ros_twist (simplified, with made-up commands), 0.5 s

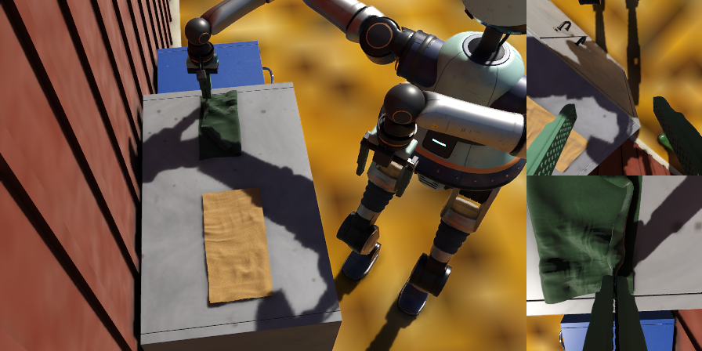R 265 -635 39, -1 0 -100, 56 -83 -1, 2. L 409 -41 273, 0 0 -100, 0 100 0, 80. Camera 1048 127 1178, -46 -33 -82, -58 81 0

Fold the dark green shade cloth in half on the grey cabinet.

right_twist: {linear: {x: 0.005, y: -0.025, z: -0.029}, angular: {x: -0.01, y: 0.00, z: 0.16}}
right_gripper: {position: 0.000}
left_twist: {linear: {x: 0.000, y: 0.000, z: 0.000}, angular: {x: 0.00, y: 0.00, z: 0.00}}
left_gripper: {position: 0.080}
